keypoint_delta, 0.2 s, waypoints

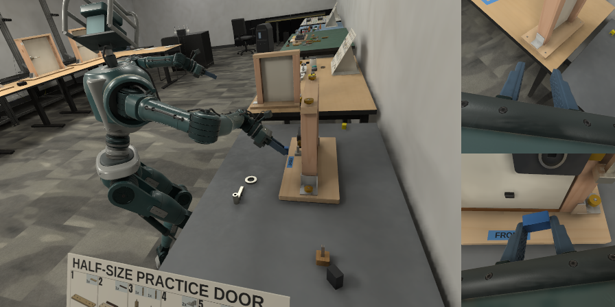R 132 527 943, 73 62 -28, -16 -24 -96, 35. L -149 347 1581, 78 57 24, 30 -1 -95, 39. Base. Camera 1378, -7 48 88, 99 14 0

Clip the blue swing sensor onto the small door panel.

R513505529512482499506503517 L500500500 B500500500
